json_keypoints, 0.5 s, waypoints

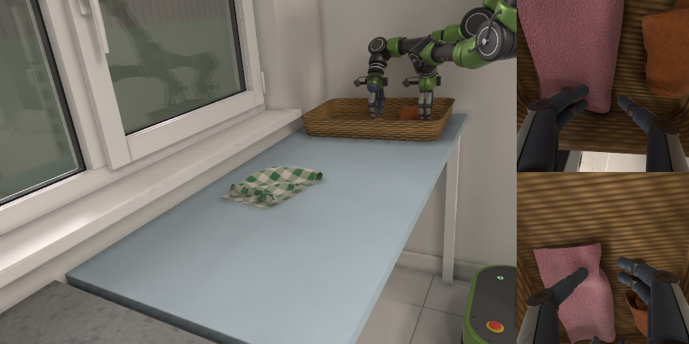R 612 -218 837, 0 0 -100, -1 -100 0, 41, tips 0 -30 146, 12 28 146, -12 28 146. L 425 -213 835, 0 0 -100, -1 -100 0, 41, tips 0 30 146, 12 -28 147, -12 -28 147. Base. Camera 147 1319 1231, 52 -78 -35, -85 -52 -12
{"right": {"points": [611.1, -217.7, 957.1, 611.9, -187.3, 837.2, 611.4, -247.8, 837.1], "thumb": [0.0, -29.5, 145.6], "index": [11.5, 28.3, 146.2], "middle": [-11.5, 28.0, 146.5]}, "left": {"points": [425.0, -212.9, 955.3, 424.7, -243.1, 835.3, 425.4, -182.4, 835.4], "thumb": [0.0, 29.7, 145.6], "index": [11.5, -28.2, 146.8], "middle": [-11.5, -27.9, 146.5]}, "base": [0.0, 0.0, 0.000]}

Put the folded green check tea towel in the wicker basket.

{"right": {"points": [611.1, -215.2, 1052.6, 611.7, -184.9, 932.6, 611.3, -245.6, 932.6], "thumb": [0.0, -29.8, 145.0], "index": [11.5, 28.4, 146.2], "middle": [-11.5, 28.1, 146.4]}, "left": {"points": [425.9, -174.2, 1050.8, 425.5, -204.4, 930.8, 426.2, -143.8, 930.8], "thumb": [0.0, 29.5, 145.5], "index": [11.5, -28.7, 146.9], "middle": [-11.5, -29.0, 146.5]}}
